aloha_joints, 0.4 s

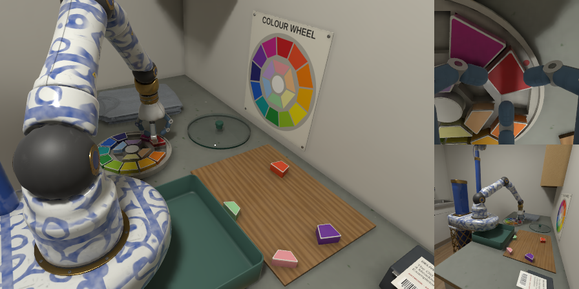R joints -65 53 -12 88 12 37 101, 363 439 42, 6 2 -100, 61 -79 2, 41, tips 0 -29 133, 24 14 133, -25 14 133. Torso joints 582. Base. Camera 71 -413 614, 45 69 -56, 85 -53 3
[-1.129, 0.924, -0.209, 1.542, 0.208, 0.653, 1.758, 0.29, 0.000, -0.029, 0.133, 0.024, 0.014, 0.133, -0.025, 0.014, 0.133, 0.582, 0.000, 0.000, 0.000]

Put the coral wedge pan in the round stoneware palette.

[-0.996, 0.853, -0.172, 1.591, 0.163, 0.673, 1.547, 0.33, 0.000, -0.032, 0.132, 0.027, 0.016, 0.133, -0.027, 0.015, 0.133, 0.582, 0.000, 0.000, 0.000]
